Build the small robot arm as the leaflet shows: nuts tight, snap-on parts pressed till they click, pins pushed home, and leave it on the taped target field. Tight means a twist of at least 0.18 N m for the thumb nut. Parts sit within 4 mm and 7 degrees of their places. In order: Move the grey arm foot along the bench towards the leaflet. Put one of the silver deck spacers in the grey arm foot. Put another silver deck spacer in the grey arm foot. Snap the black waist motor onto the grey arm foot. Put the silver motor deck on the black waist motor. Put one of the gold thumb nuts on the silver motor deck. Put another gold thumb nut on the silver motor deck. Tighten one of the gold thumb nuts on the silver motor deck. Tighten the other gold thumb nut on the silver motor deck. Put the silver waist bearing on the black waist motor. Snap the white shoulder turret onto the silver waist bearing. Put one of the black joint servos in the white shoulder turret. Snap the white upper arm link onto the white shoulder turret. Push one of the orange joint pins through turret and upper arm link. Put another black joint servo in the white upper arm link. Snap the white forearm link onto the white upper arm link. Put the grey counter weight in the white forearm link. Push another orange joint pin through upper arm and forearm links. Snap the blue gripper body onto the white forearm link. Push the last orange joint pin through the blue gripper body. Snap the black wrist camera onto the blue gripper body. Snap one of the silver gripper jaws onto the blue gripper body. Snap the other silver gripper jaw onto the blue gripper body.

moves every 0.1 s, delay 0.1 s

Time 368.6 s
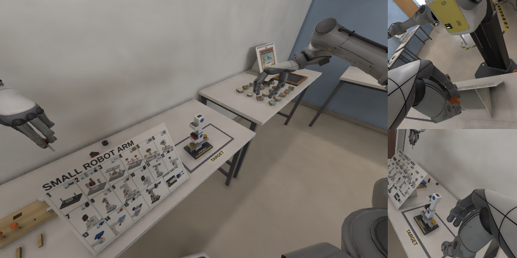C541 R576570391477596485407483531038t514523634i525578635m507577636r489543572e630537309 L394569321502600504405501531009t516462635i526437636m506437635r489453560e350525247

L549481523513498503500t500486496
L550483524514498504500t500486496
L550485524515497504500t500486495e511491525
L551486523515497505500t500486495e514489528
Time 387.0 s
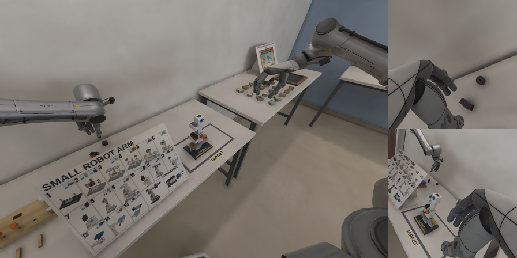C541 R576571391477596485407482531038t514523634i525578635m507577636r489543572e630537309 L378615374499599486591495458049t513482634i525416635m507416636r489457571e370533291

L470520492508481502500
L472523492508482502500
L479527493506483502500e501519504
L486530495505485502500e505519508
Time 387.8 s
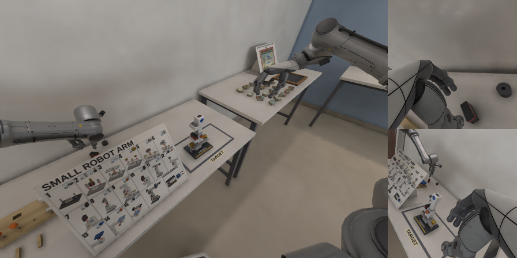C541 R576571391477596485407482531038t514523634i525578635m507577636r489543572e630537308 L364635371498600500600502494049t513482634i525416635m507416636r489457571e368545290

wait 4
L500500499
hold
hold
L500499499
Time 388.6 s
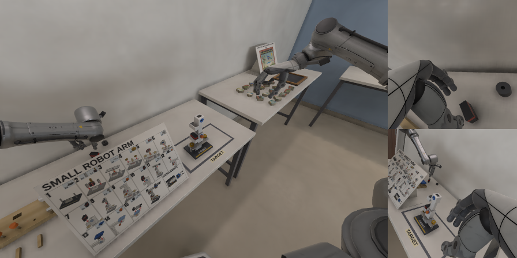C541 R576570391477596485407482531038t514523634i525578635m507577636r489543572e630537309 L364635371498600500600502494049t513482634i525416635m507416636r489457571e368546291

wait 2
L499509498
L499520498500499500500
L499527498
L499526499
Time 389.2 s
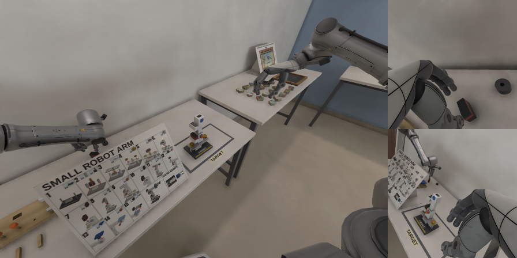C541 R576570391477596486407482531038t514523634i525578635m507577636r489543572e630537309 L364640371498600500600502495049t513482634i525416635m507416636r489457571e368549291

L500522499
L500516499t500498501i500501500m500502500e507511508
L500508498t501495501i500505500m500505500
Lm500505500
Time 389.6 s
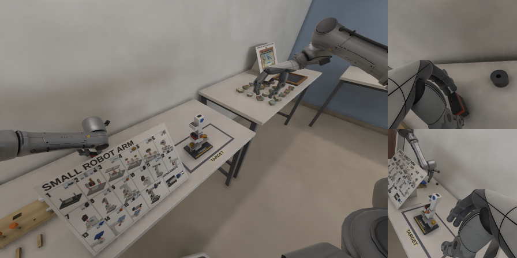C541 R576570391477596485407482531038t514523634i525578635m507577636r489543572e630537308 L364649371498600500600502495048t513481634i525417635m507417636r489457571e370554293

Lt501495500i500505500m500506500
L500500499t501495500i500505500m500506500
Lt501495500i500505500m500506500
Lt500499499i501500500m500501499
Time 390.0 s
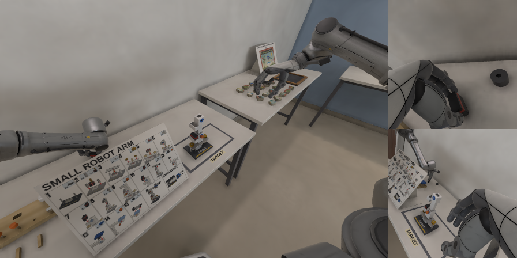C541 R576570391477596485407482531038t514523634i525578635m507577636r489543572e630537309 L364649371498600500600502495037t514477635i525423635m507423636r489457571e370554293

Lt501492498i500502499m500503498r500500499
L499499499t501486497i499504499m500506498r500500497
L499494499t501483496i499507498m500508497
L499489499t501484497i499507499r500500497
L500484499t501484497i499508499m500509498r500500497
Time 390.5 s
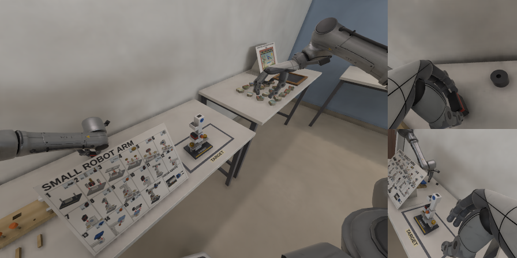C541 R576570391477596485407482531038t514523634i525578635m507577636r489543572e630537308 L364648371498600500600502495035t514475634i525423635m507424635r489456569e370554293

L500481499t501484497r500500497
L500480499t501484497r500500497
L499482499t501484496m499509497r500499497
L499489499t501484496r500499497
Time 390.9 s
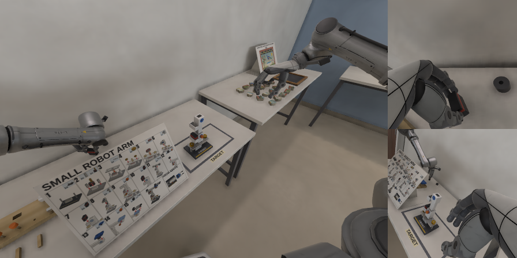C541 R576570391477596485407482531038t514523634i525578635m507577636r489543572e630537308 L364641371498600500600502495035t514475634i525424636m507424636r489456565e369550292

Lt501484496r500499497
Lt501484496
Lt501484496m500508497r500499498
L500497499t501484496
L503487499t501484496r499498499
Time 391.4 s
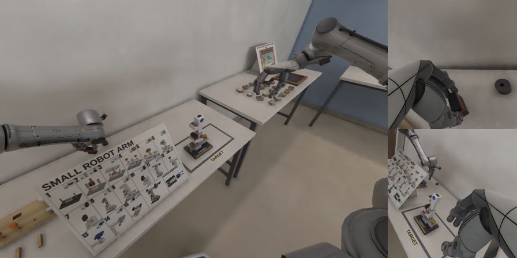C541 R576570391477596485407482531038t514523634i525578635m507577636r489543572e630537308 L363639371498600500600502495035t514475634i525424636m507424635r489455561e369549291

L507475500500502500500t501484496
L519466503500504500500t501484496e504480503
L531464505500506500500t501484496e508479507
L542464508500508500500t501484496e512482511
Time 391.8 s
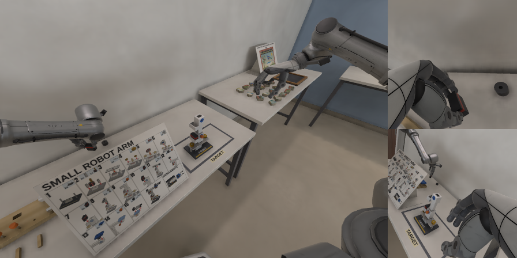C541 R576570391477596485407482531038t514523634i525578635m507577636r489543572e630537308 L367631371498600500600502492035t514475634i525423636m507424635r488453560e368544291

L546467509500509500500t501484496e514484512
L549468510500509500500t501484496e517483514
L550470510500509500500t501484497
L552471509500509499500t501484497i500507498
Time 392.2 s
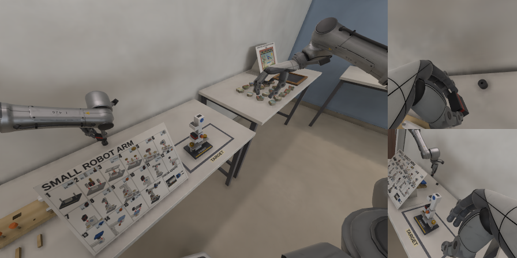C541 R576570391477596485407482531038t514523634i525578635m507577636r489543572e630537309 L385617375498600501598502481035t514475634i525423636m507424635r488453560e373535294

L551473509500509499500t501484497
L551473510500509499500t501484496e525487518
L551474510500510500500t501484497e527487518
L553474509500510500500t501484497e528487517
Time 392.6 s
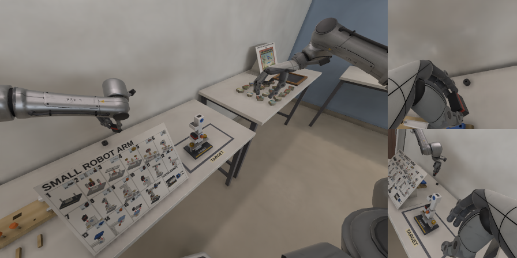C541 R576571391477596485407482531038t514523634i525578635m507577636r489543572e630537309 L406606380498600501595502468035t514475634i526424635m507424635r488453560e381530301

L553475508500510499500t501484497e529490517
L553475508500510499500t501484496e530490516
L552477507500510499500t501484496e531492516
L553477507500510499500t501484496e533493516
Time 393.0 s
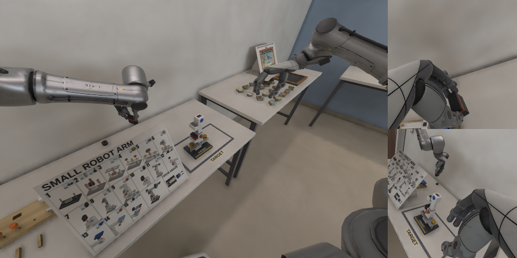C541 R576570391477596485407482531038t514523634i525578635m507577636r489543572e630537308 L428596384499600501589502455035t514475634i526424635m507424635r488453560e392525307

L554478506500510499500t501484496e535492515
L555479504501509499500t501484497e537492514
L555480502501509499500t501484497e536493512
L556483500501509499500t501484497e537495511
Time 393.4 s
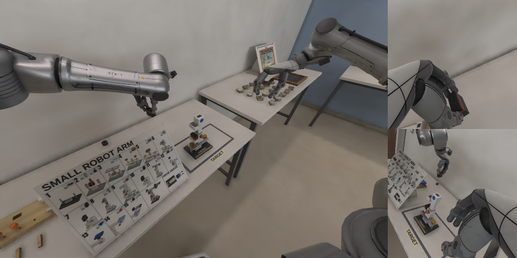C541 R576571390477596485407482531038t514523634i525578635m507577636r489543572e630537308 L451587387499600502582501443035t514475634i526424635m507424635r488453560e406521312

L556485499501510500500t501484496m500508498
L557489495500509500500t501484496
L557491493500509499500t501484496
L555495491500508499500t501484497e538500506
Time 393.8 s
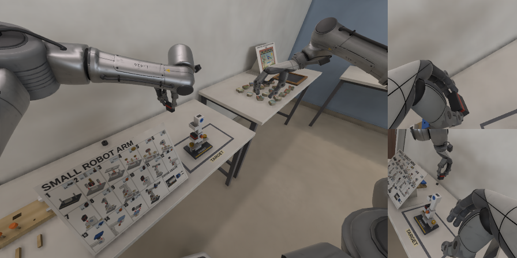C541 R576570390477596485407482531038t514523634i525578635m507577636r489543572e630537308 L474581387500600502574502433035t514475634i526424635m507424635r488453560e421518316

L551499491501508499500t501484497e538500505
L540507492501506499500t501484497e531506505
L527516494500505499500t501484496
L513519497t501484496
